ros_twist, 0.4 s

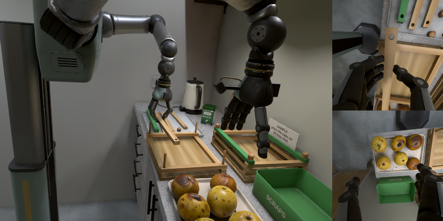R 505 -453 302, 0 0 -100, 0 100 0, 126, tips 0 -75 145, 23 74 147, 0 74 147, -23 74 147. L 397 104 144, -7 -3 -100, 99 9 -7, 16, tips 0 20 145, 23 -14 146, 0 -14 147, -23 -14 147. Base. Camera 198 -934 521, 21 93 -31, 98 -19 8

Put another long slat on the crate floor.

right_twist: {linear: {x: 0.000, y: -0.002, z: -0.001}, angular: {x: 0.00, y: 0.00, z: 0.00}}
right_gripper: {position: 0.126}
right_thumb: {thumb_x: 0.000, thumb_y: 0.000, thumb_z: 0.000}
right_index: {index_x: 0.000, index_y: 0.000, index_z: 0.000}
right_middle: {middle_x: 0.000, middle_y: 0.000, middle_z: 0.000}
right_ring: {ring_x: 0.000, ring_y: 0.000, ring_z: 0.000}
left_twist: {linear: {x: -0.024, y: -0.083, z: -0.028}, angular: {x: 0.00, y: 0.00, z: -0.06}}
left_gripper: {position: 0.001}
left_thumb: {thumb_x: 0.000, thumb_y: 0.000, thumb_z: 0.000}
left_index: {index_x: 0.000, index_y: 0.000, index_z: 0.000}
left_middle: {middle_x: 0.000, middle_y: 0.000, middle_z: 0.000}
left_ring: {ring_x: 0.000, ring_y: 0.000, ring_z: 0.000}
cmd_vel: {linear: {x: 0.000, y: 0.000}, angular: {z: 0.000}}
